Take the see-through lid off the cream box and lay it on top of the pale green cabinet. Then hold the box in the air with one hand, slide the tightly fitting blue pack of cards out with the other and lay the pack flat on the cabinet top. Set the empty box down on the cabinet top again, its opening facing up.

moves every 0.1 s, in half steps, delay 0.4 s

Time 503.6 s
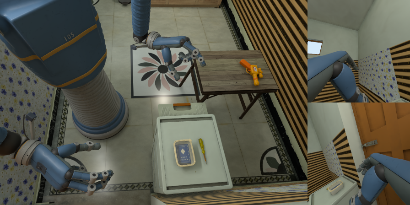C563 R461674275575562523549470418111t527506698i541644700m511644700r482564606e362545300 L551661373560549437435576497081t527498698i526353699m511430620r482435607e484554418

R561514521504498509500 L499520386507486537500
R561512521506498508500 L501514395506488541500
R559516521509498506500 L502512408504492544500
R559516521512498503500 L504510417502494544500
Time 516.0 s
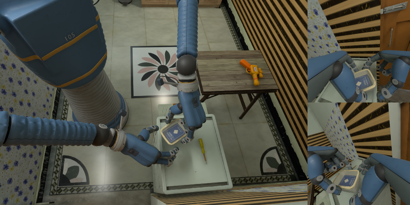C563 R525701304560564547561501421112t527506698i541644700m511644700r482564606e384586288 L538692312475595482442500582060t527484698i527370699m511427601r481431590e533600460

hold
hold
hold
L496498501
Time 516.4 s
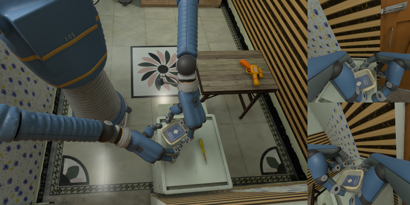C563 R528701306561564547561500421112t527506698i541644700m511644700r482564606e387586290 L538692312475595482442500582060t527484698i527370699m511427601r481431590e533600460

R498496501
hold
L495496503
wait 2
Rt500502500i500498500m500497500
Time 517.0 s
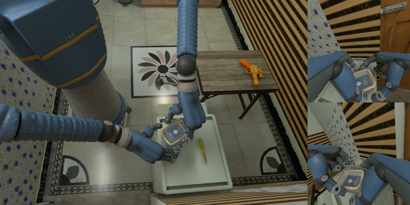C563 R528701306561564547561500421112t527506698i541644700m511644700r482564606e387586290 L538692312475595482442500582060t527484698i527370699m511427601r481431590e533600459

Rt500511500i500490500m500488500
Ri500489500m500488500
Rt500510500i500489500m500488500
Rt500509500i500489500m500488500
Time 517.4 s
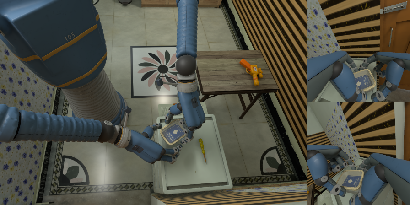C563 R528701306561564547561500421111t527507698i541643700m511643700r482564606e387586290 L537692312475595482442500582060t527484698i527370699m511427601r481431590e533600459

Rt500509500i500489500m500488500
Rt500509500i501500500m500495500
Rt500505499i500498499m500498499r500500499
Rt501515498i499493499m500494498r500500495
